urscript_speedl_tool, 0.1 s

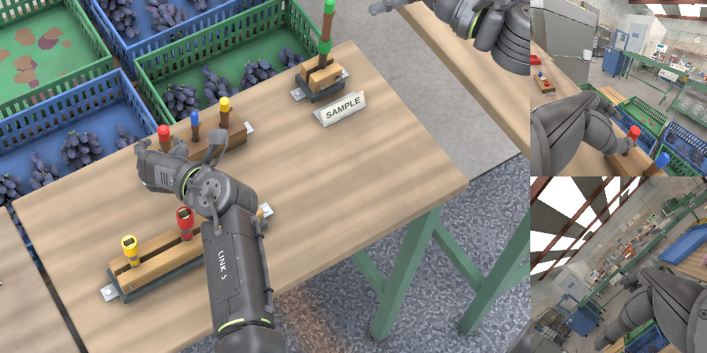R 148 787 743, -100 5 -4, -5 -1 100, 81, tips 13 -10 103, 18 89 104, 3 90 105, -11 90 102, -24 88 86. L -138 1106 699, -3 56 83, 100 -1 5, 19, tips 13 -17 104, 12 -62 105, 5 -37 62, -8 -34 56, -18 -33 50. Camera 1238, 2 87 50, 100 -2 0

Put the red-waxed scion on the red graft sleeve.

speedl(in_tool([0.000, 0.000, 0.000, 0.00, 0.00, 0.00]), a=5) # right
rq_move(0) # right
set_thumb([0.000, 0.000, 0.000]) # right
set_index([0.000, 0.000, 0.000]) # right
set_middle([0.000, 0.000, 0.000]) # right
set_ring([0.000, 0.000, 0.000]) # right
set_little([0.000, 0.000, 0.000]) # right
speedl(in_tool([0.001, 0.001, 0.091, 0.04, 0.02, 0.06]), a=5) # left
rq_move(194) # left
set_thumb([0.000, 0.000, 0.000]) # left
set_index([0.000, 0.000, 0.000]) # left
set_middle([0.000, 0.000, 0.000]) # left
set_ring([0.000, 0.000, 0.000]) # left
set_little([0.000, 0.000, 0.000]) # left
